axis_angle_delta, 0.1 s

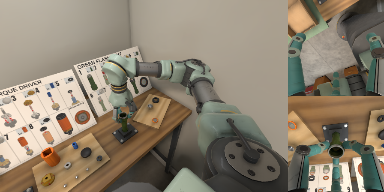R 452 -286 125, 0 0 -100, 62 79 0, 35, tips 0 -25 146, 22 13 146, -22 12 146. L 248 192 366, 0 0 -100, 0 -100 0, 142, tips 0 82 147, 71 -41 147, -71 -41 147. Base. Head -44 39. Camera 87 -60 580, 56 -54 -63, -70 -72 0

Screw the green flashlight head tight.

right position: 0.0 0.0 0.0; rotation: 0.00 0.00 -1.00 18.6; gripper: 2.0; thumb: 0.0 0.8 -0.3; index: -1.2 -0.6 -0.5; middle: 1.1 -0.8 -0.5
left position: 0.0 0.0 0.0; rotation: -0.40 -0.91 -0.15 0.1
base: 0.0 0.0 0.0
